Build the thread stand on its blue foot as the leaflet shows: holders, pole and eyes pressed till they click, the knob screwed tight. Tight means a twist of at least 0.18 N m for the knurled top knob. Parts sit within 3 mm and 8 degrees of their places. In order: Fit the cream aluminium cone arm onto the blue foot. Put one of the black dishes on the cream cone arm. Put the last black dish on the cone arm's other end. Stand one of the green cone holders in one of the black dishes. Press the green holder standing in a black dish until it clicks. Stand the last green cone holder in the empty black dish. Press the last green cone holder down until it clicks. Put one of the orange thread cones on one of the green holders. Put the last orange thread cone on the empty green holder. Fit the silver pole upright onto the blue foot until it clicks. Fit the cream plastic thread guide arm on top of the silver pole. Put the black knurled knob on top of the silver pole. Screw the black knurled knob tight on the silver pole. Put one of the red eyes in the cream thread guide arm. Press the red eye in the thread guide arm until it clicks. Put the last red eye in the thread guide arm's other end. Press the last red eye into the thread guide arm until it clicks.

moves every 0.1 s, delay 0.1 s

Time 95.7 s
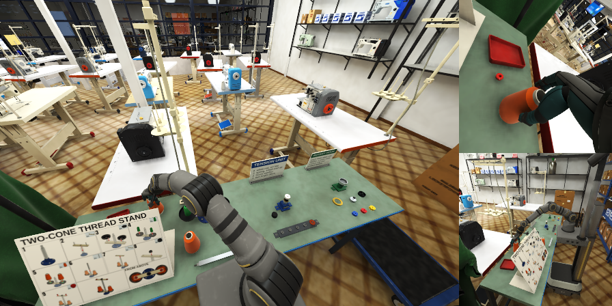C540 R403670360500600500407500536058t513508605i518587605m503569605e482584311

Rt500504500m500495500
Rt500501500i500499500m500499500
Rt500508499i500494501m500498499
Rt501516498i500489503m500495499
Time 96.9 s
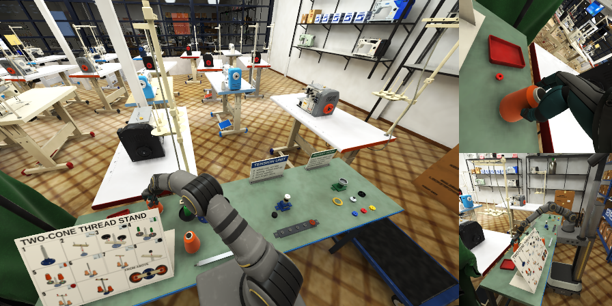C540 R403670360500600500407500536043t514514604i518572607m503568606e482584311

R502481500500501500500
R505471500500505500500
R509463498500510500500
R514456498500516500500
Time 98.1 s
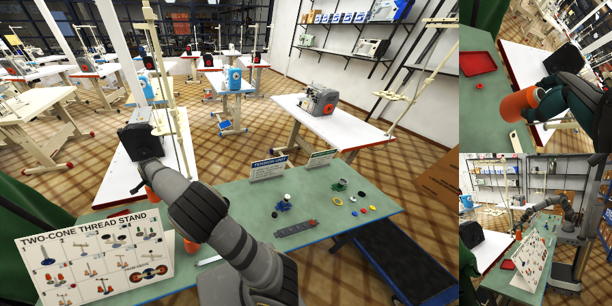C540 R414635357500600500433500574043t513514604i518572607m503568606e486564285

R511473499500512500500
R507482499500508500500
hold
R502496500
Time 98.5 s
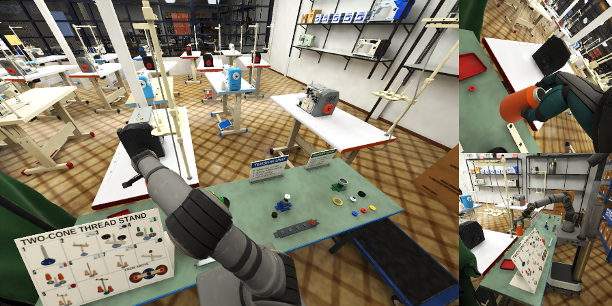C540 R417627357500600500443500582043t513515604i518572607m503568606e487562282

hold
hold
hold
B497495500
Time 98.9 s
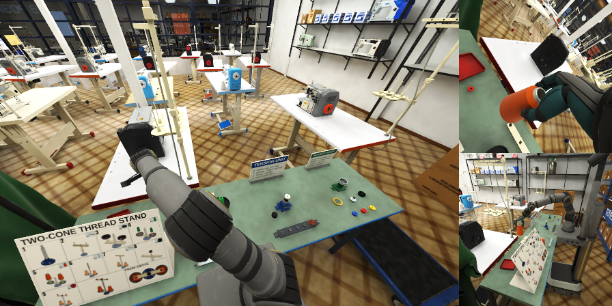C540 R417626357500600500444500583043t513515604i518572607m503568606e487562281

B489485500
B479472500
B471462500
B468456499
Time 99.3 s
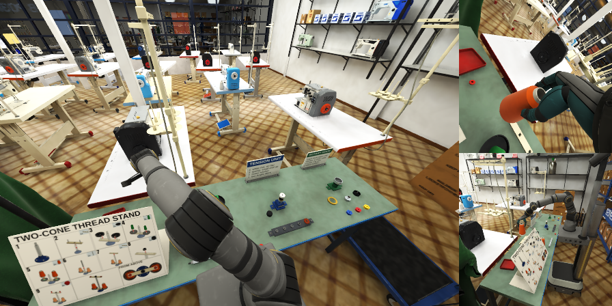C540 R418626357500600500444500583043t513515604i518572607m503568606e488562281

B468457499
B473463500
B481474500
B491487500
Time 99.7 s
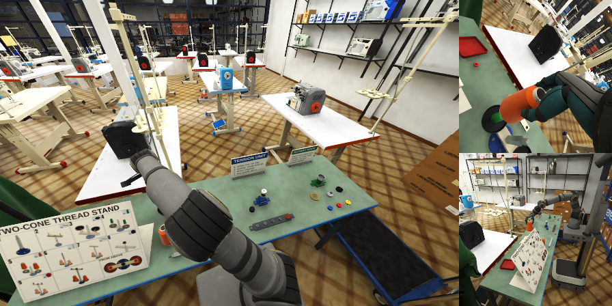C540 R417626357500600500444500583043t513515604i518572607m502568606e486562282

Rt498516497i499498500m502486496
hold
hold
hold
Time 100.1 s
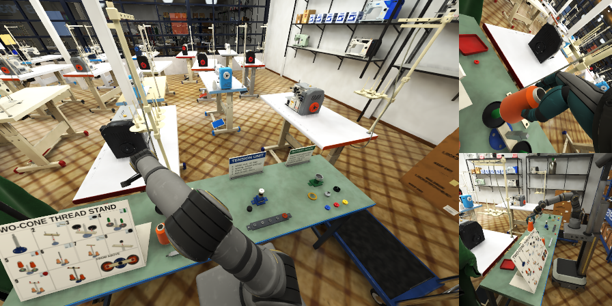C540 R417626357500600500444500583043t512514604i517572607m504568606e488562281

R501510500
R500522499
R500529499
R500527499
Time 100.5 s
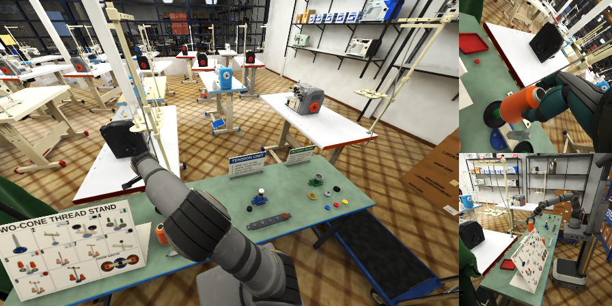C540 R417631356500600500444500583043t512514604i517572607m504568606e486563282

R500518499
hold
R501504500
hold
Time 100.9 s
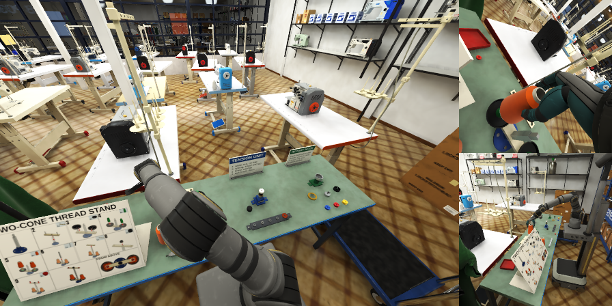C540 R417636356500600500444500583043t512514604i517572607m504568606e485564282

hold
hold
hold
hold
hold
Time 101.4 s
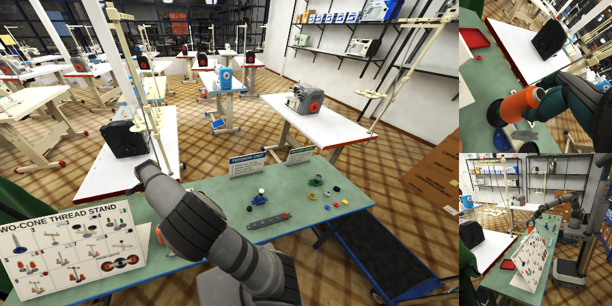C540 R417636356500600500444500583043t512514604i517572607m504568606e485564282

R502501501500499503500t500517497
R503503502500500505500
R503506502500500505500
R503508502
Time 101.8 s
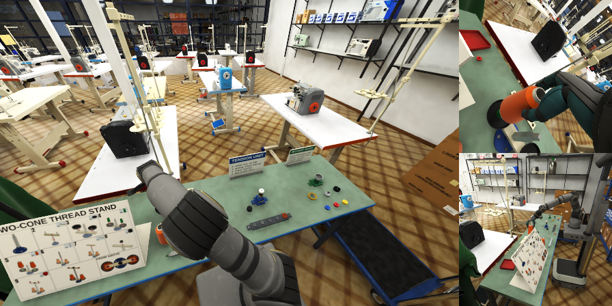C540 R417637356496600500444498583043t512514604i517572607m504568606e486563283

R501509501500500502500
R501510501
R501512501
R501516500
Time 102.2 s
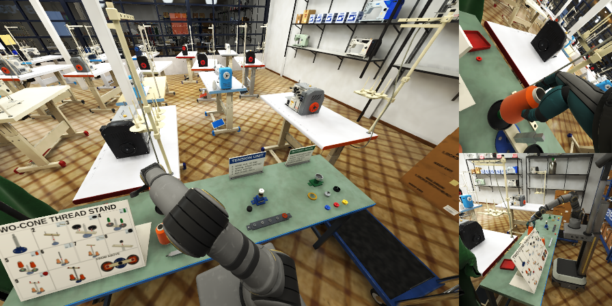C540 R417641357495600500444497583043t512514604i517572607m504568606e486564283

R501522500
R501528500t501517497i500498500m500485496
R501530501
R501530500
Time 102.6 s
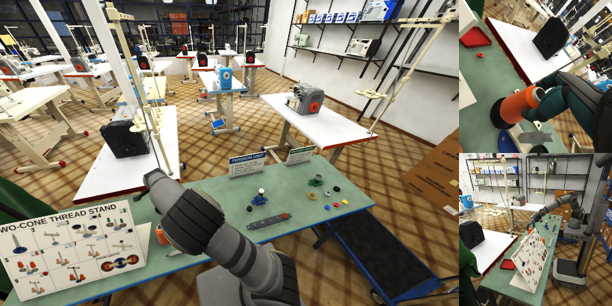C540 R417649356495600500444497583043t513514605i517572607m503568606e483566285

R501524501
R501518501
R501510501
hold
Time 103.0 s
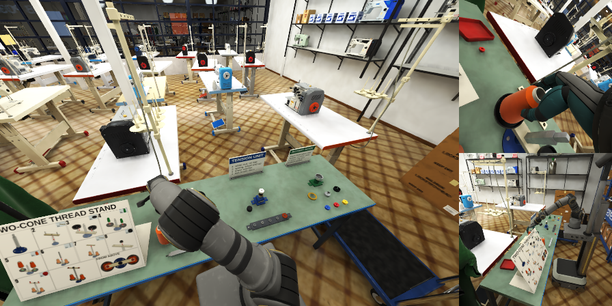C540 R417655357495600500444497583043t513514605i517572607m503568606e481568287

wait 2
Rt499512498i500499500m500489497
Rt500504499m500496499
Rt500499500i500501500m500501500
Rt500499500i500501500m500501500
Rt500498500i500502500m500502500
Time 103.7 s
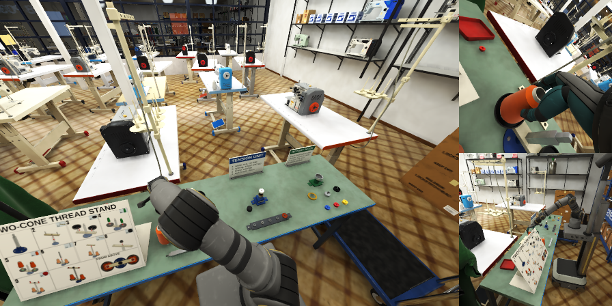C540 R417656357495600500444497583045t514513604i517573607m503570606e481568287

Rt500498500i500503500m500502500
Rt500493500i500507500m500507500
Rt499484500i500516496m500512500
Rt499481500i500521492m500516500
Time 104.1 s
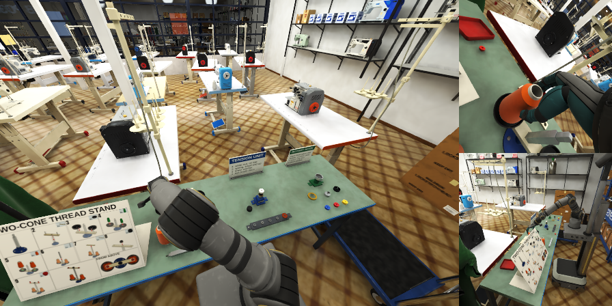C540 R417656357495600500444497583055t514509605i518579607m503574606e481568287

Rt499485499
Ri500509496
Ri500501499
R501498500i500498501
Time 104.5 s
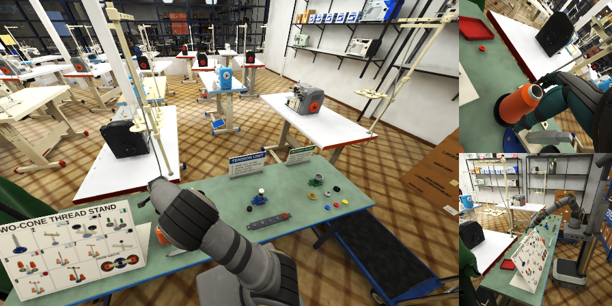C540 R417656357495600500444497583080t513491604i518597600m503588606e481568287

R501490500i500496502
R502479499i500496502m501500499
R504465494500499500500i500496503
R507455486500498500500i500496503
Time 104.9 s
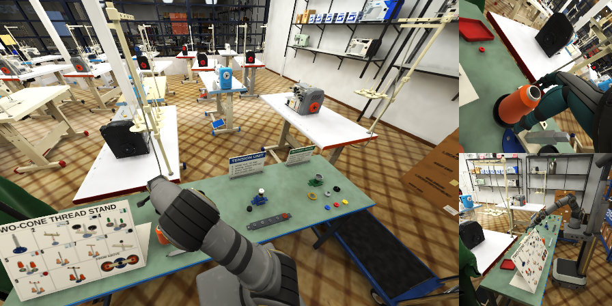C540 R417652356495600500444497583080t512491604i518593602m503588605e483566285

R512456469500495499500i500495502
R515465453500493498500
R517486443500491497500i500498501
R518507440500491497500
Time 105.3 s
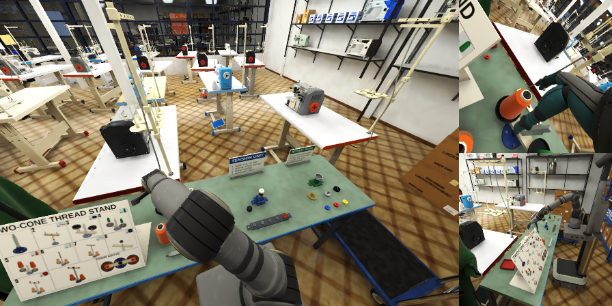C540 R420640347496600500440497580080t513491604i517587604m504588605e492558277

R516528447500491497500
R513541456500491497500
R510542467499492498500
R508536477499494498500
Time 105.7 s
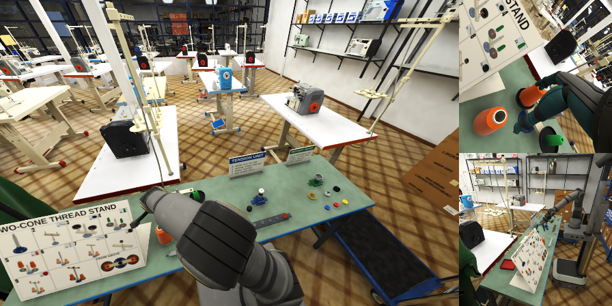C540 R425648330499600501432499574080t513491604i517588605m504588605e495556272

R505524486499496499500
hold
R502505498500499500500
R501501499
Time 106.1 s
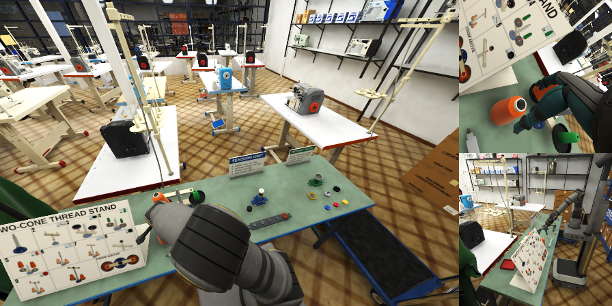C540 R426655326500600500429500571080t513491604i517587605m504588605e493557272

hold
hold
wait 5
R500499502
hold
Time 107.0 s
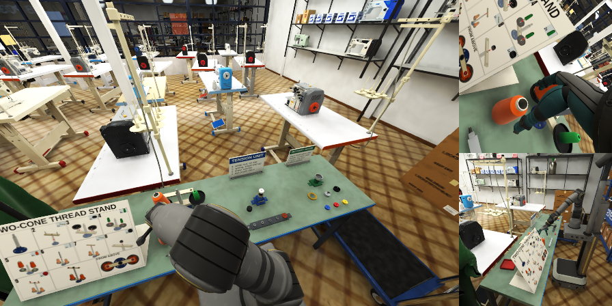C540 R426655325500600500429500570080t513491604i517587605m504588605e493557272

hold
hold
hold
R500511501t500503501i500495501m500494501
R499522502
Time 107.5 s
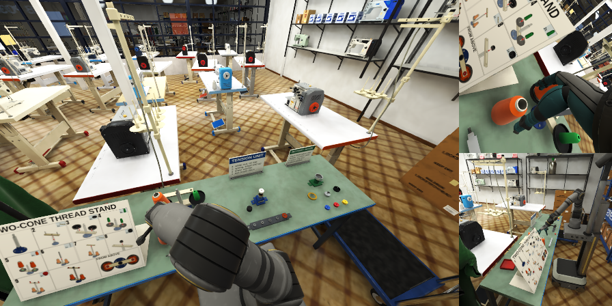C540 R426656326500600500429500570080t513492604i517586605m504587605e493557272

R499531502t500506500i500496500
R500535502t500505500i500497500m500496500
R501532501t500504500i500497500m500496500
R501526501t500504500i500496500m500496500
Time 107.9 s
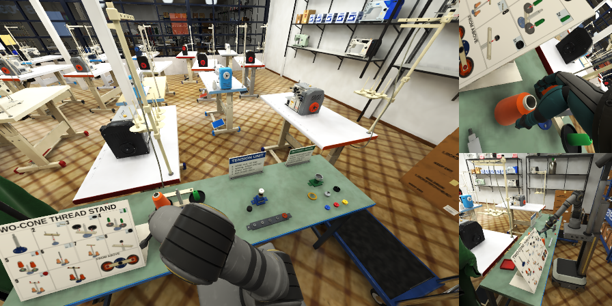C540 R426666326500600500429500570070t513498605i517581606m504580606e487561275

R501516501t500505500m500496500
Ri500497500m500496500
R501503500t500504500i500497500m500496500
Rt500504500i500496500m500495500
